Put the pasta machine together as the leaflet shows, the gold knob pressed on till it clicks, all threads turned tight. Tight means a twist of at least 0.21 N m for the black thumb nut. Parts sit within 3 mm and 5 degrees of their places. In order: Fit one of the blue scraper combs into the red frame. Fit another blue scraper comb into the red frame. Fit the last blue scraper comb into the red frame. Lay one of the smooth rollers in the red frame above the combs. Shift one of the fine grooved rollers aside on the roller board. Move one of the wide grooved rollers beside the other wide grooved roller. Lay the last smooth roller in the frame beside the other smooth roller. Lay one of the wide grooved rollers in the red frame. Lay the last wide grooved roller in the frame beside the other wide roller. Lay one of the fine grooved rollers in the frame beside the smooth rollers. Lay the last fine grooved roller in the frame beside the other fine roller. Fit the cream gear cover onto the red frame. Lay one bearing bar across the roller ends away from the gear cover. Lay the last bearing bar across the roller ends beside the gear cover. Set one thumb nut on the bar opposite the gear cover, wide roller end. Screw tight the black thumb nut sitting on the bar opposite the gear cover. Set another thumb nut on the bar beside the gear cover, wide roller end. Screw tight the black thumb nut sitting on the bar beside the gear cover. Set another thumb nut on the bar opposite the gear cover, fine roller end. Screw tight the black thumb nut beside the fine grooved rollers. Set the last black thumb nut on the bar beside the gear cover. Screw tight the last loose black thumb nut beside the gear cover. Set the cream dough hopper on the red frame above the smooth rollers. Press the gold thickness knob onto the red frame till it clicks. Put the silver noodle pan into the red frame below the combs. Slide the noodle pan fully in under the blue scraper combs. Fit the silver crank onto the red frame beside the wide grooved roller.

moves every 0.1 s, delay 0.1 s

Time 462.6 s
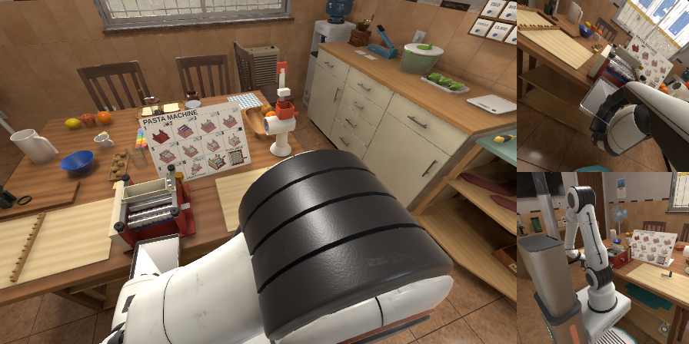C546 R429670287496599509476490597032t523539676i533592679m509591677r485561579l469560572e514533268 E482546

R501498505500499501500
R502498506500498501500
R502498505501498500500t502537487
R501499505
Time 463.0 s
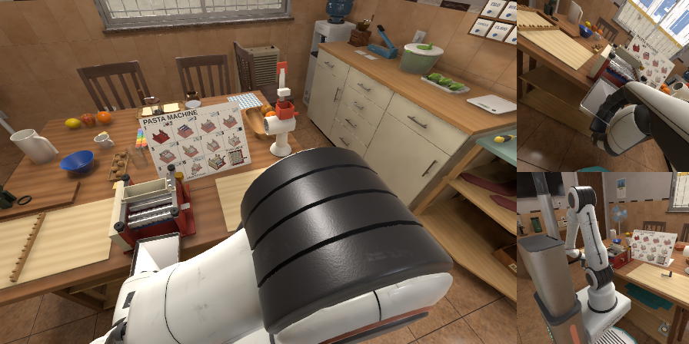C546 R430669289495600508474491596032t523539676i533592679m509591677r485561579l469560572e515533268 E482546

R501499506501498501500
R502499505
hold
hold
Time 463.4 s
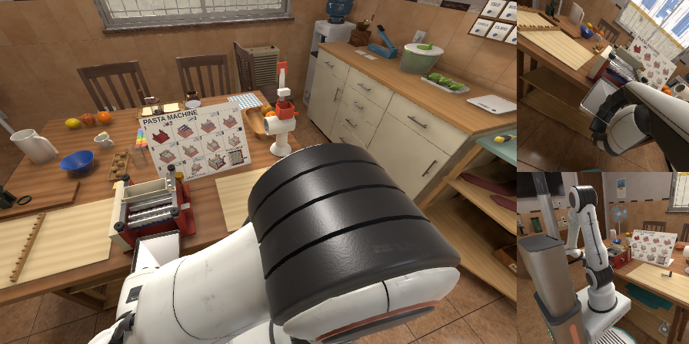C546 R430670291495600508473491596032t523539676i533592679m509591677r485561579l469560572e516532269 E482546

hold
R501498507501498500500
R502499514501497500500t501537487m499483493
R502499518501497500500
